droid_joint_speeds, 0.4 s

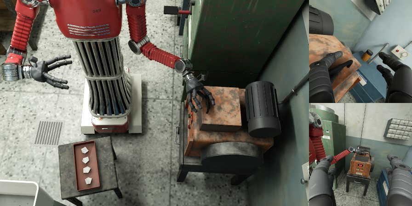R joints 23 27 -8 121 -71 74 -142, 398 -62 1208, -3 100 -7, 99 4 16, 126, tips 18 -74 147, 18 74 147, -18 74 147, -18 -74 147. L joints 2 -3 46 113 -145 39 -94, 477 573 997, 90 40 -18, 44 -74 51, 87, tips 18 52 147, 18 -52 147, -18 -52 147, -18 52 147. Torso joints 534. Camera 1103 292 2332, -44 2 -90, 2 100 1

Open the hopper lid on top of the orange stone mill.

[0.00, 0.00, 0.00, 0.00, 0.00, 0.00, 0.00, 0.00, 0.000, 0.000, 0.000, 0.000, 0.000, 0.000, 0.000, 0.000, 0.000, 0.000, 0.000, 0.000, 0.00, 0.00, 0.00, 0.00, 0.00, 0.00, 0.00, 0.31, 0.000, 0.000, 0.000, 0.000, 0.000, 0.000, 0.000, 0.000, 0.000, 0.000, 0.000, 0.000, 0.000]
